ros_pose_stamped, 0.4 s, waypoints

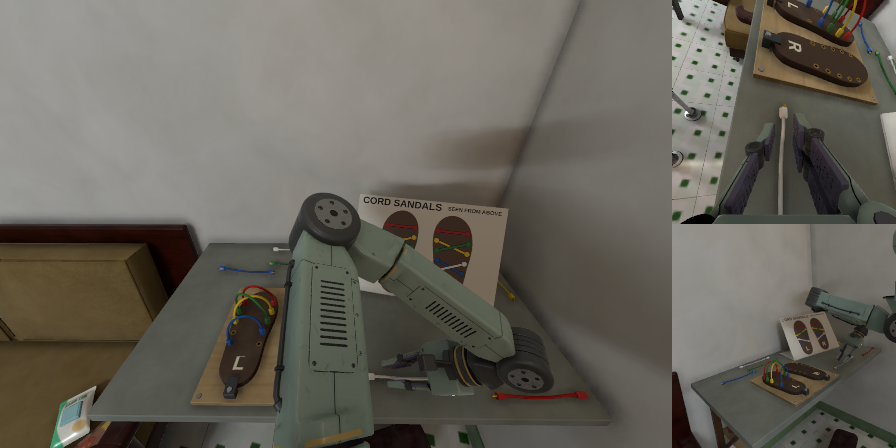R 529 -101 51, 22 66 -72, 94 6 34, 23. Base. Camera 245 6 609, 84 6 -54, 7 -100 0
pose: {position: {x: 0.5286, y: -0.1010, z: 0.0505}, orientation: {x: -0.590, y: -0.715, z: -0.349, w: 0.136}}
gripper: {position: 0.0230}
base: {forward: 0.0000, left: 0.0000, turn_left: 0.000}

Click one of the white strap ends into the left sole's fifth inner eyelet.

pose: {position: {x: 0.5300, y: -0.0914, z: 0.0472}, orientation: {x: -0.589, y: -0.716, z: -0.349, w: 0.136}}
base: {forward: -0.0002, left: 0.0000, turn_left: 0.000}
